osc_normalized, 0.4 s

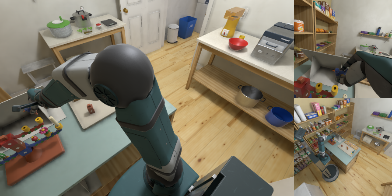R 588 273 306, 25 55 -80, 97 -14 20, 7, tips 16 31 125, 15 62 126, 7 44 63. Base. Head -40 49. Camera -1 123 776, 50 -43 -75, -64 -76 0

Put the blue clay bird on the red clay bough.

[-0.032, 0.034, -0.031, -0.001, -0.003, 0.024, 1.00, 0.000, 0.000, 0.000, 0.000, 0.000, 0.000, 0.000, 0.000, 0.000, 0.000, 0.000, 0.000, 0.000, 0.000]
